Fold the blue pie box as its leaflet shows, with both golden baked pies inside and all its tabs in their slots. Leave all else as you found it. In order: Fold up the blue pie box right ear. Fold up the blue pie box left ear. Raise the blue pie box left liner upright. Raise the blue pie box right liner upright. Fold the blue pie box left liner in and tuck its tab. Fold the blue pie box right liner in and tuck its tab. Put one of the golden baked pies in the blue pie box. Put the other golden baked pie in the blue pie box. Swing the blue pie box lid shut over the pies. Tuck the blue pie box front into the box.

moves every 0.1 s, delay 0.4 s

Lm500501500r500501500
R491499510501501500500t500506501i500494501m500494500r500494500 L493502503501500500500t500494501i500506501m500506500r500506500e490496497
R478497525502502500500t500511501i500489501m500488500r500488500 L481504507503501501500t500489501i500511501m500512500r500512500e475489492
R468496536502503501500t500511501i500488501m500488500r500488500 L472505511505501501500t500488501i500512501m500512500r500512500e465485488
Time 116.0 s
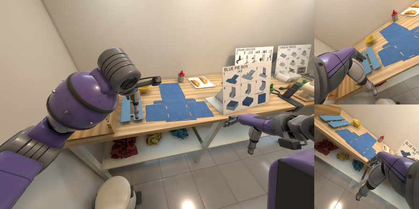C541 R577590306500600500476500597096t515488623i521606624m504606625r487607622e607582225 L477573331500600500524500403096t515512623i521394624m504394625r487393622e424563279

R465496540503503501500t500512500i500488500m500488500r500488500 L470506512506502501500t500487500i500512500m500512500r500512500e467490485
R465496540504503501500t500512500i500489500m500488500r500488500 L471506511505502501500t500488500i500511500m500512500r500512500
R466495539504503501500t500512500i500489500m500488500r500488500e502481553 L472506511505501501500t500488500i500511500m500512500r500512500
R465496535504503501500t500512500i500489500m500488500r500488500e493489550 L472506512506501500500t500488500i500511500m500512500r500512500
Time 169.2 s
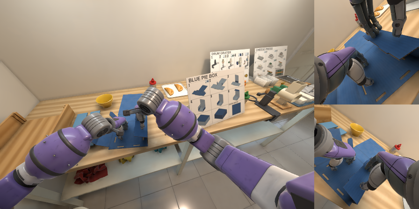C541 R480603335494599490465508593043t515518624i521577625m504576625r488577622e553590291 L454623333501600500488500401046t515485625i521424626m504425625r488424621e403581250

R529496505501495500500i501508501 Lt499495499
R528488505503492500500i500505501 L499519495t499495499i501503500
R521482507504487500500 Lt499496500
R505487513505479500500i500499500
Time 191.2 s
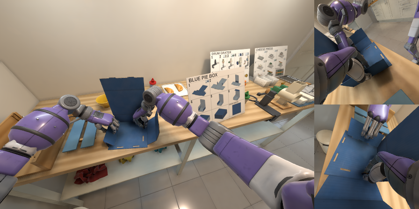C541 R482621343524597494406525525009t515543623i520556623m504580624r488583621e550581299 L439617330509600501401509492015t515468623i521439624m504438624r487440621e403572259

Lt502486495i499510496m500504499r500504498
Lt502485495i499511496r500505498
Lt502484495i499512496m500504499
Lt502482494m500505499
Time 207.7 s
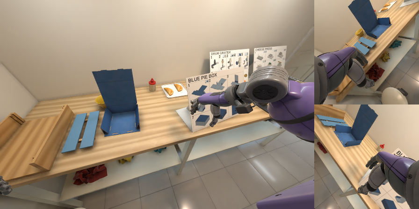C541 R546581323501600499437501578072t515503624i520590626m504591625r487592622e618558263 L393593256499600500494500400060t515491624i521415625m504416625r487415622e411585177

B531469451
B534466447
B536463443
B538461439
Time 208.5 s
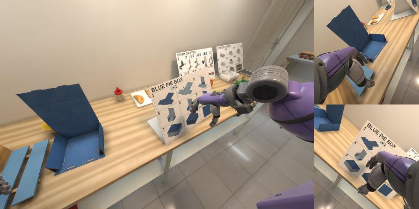C541 R546581323500600499437501578072t515503624i520590626m504591625r487592622e620558262 L393593256500600500494500400060t515491624i521415625m504416625r487415622e411585180

B537462441
B535464444
B533466447
B530470453
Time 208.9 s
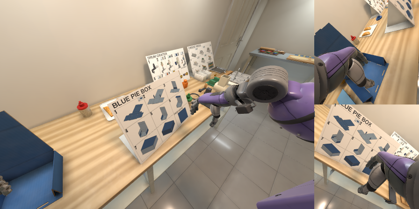C541 R546582323500600499437501578072t515503624i520590626m504591625r487592622e620558262 L393593255500600499494499400060t515491624i521415625m504416625r487415622e411585179

B527474459
B522478465
B517483473
B513487479
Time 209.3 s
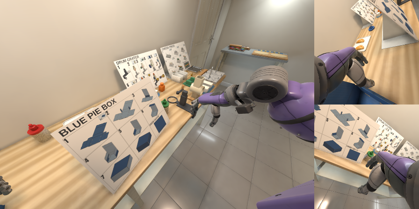C541 R546582323500600499437501578072t515503624i520590626m504591625r487592622e619558262 L393593255499600499494499400060t515491624i521415625m504416625r487415622e411585177

B508492488
hold
hold
hold
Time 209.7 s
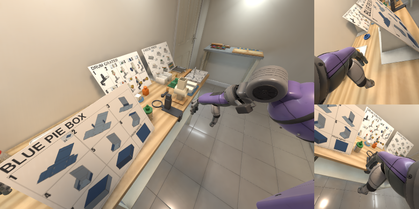C541 R546582323500600499437501578072t515503624i520590626m504591625r487592622e618558262 L393593255499600499494499400060t515491624i521415625m504416625r487415622e410585175

hold
hold
hold
hold
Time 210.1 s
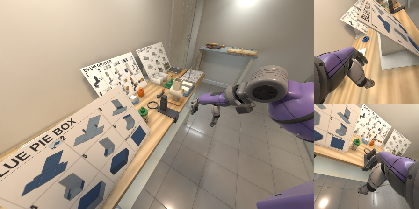C541 R546582323500600499437501578072t515503624i520590626m504591625r487592622e617558262 L393593255499600500494500400060t515491624i521415625m504416625r487415622e411585174

L498501502
L489505517501503500500
L480510533502506500500
L475512542502506499500
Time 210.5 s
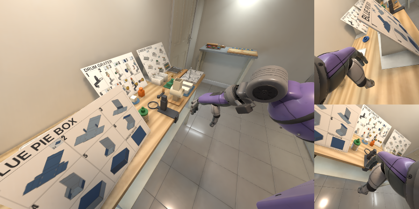C541 R546582323500600499437501578072t515503624i520590626m504591625r487592622e617558262 L393593255499600500494500400060t515491624i521415625m504416625r487415622e410585174

L473513543503506499500
L474512542503507500500
L474512542503507500500
L474511541502508500500
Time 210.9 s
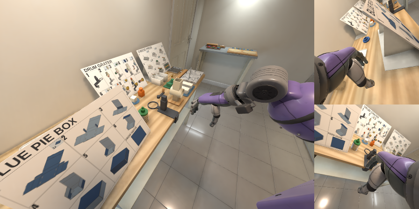C541 R546582323500600499437501578072t515503624i520590626m504591625r487592622e617558262 L387596265500600501489501401060t515491624i521415625m504416625r487415622e403583182

L475510539502509500500e482490537
L476509537502511501500
L476508536502512501500
L476507534501512501500
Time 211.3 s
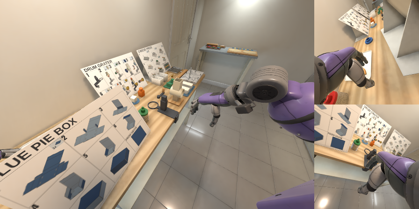C541 R546582323500600499437501578072t515503624i520590626m504591625r487592622e617558262 L378600280502600503481504402060t515491624i521415625m504416625r487415622e395579191

L477507532501511500500
L486504520501507500500
L495501509
hold
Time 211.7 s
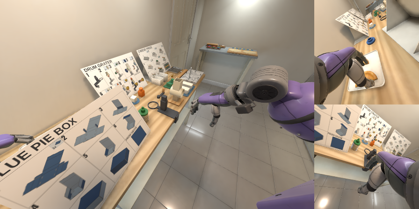C541 R546581323500600499437501578072t515503624i520590626m504591625r487592622e617558262 L366605297502600504464505407060t515491624i521415625m504416625r487415622e386573213

L501499499500500501500
L500500500
hold
hold
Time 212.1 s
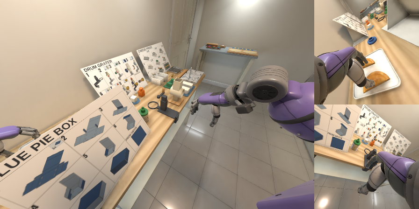C541 R546582323500600499437501578072t515503624i520590626m504591625r487592622e617558262 L362606304503600505456506410060t515491624i521415625m504416625r487415622e386571222

hold
hold
hold
L500499499
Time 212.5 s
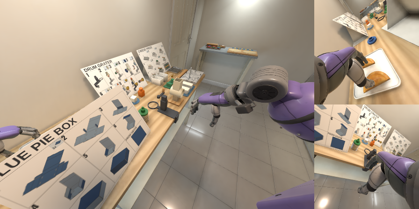C541 R546582323500600499437501578072t515503624i520590626m504591625r487592622e617558262 L362606304502600505456505410060t515491624i521415625m504416625r487415622e386571222

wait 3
L497514502
L493528504
L495531504
L498525502
L500519500
